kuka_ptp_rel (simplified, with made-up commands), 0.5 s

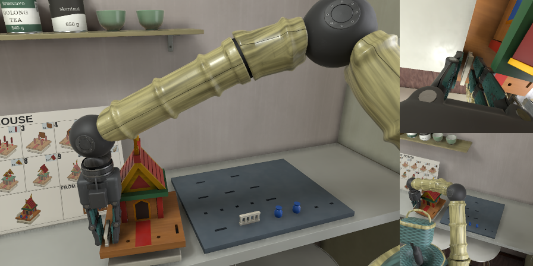R joints 136 -15 60 86 -35 -63 79, 568 360 89, 0 0 -100, -8 -100 0, 24. Torso joints 534. Camera -17 289 535, 90 -23 -36, -25 -97 -2

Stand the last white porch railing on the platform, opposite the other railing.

PTP_REL {A1 4.92, A2 2.54, A3 1.45, A4 3.26, A5 3.13, A6 -1.30, A7 6.05}
SET_torso({t1 1.1})
